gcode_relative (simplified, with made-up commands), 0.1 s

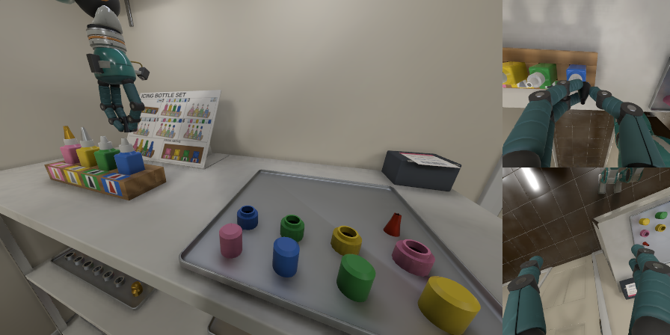R 398 -317 367, 0 0 -100, 0 100 0, 126, tips 0 -75 146, 12 74 147, -12 74 147. L 315 540 168, 1 -1 -100, 31 -95 1, 8, tips 0 12 146, 12 -13 146, -12 -13 147. Base. Head 39 20. Camera 180 58 206, 73 59 -34, 63 -78 0

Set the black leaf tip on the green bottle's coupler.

T2 G91 G1 X-8.1 Y20.8 Z4.0 A0.0 B0.0 C0.0 S0.0
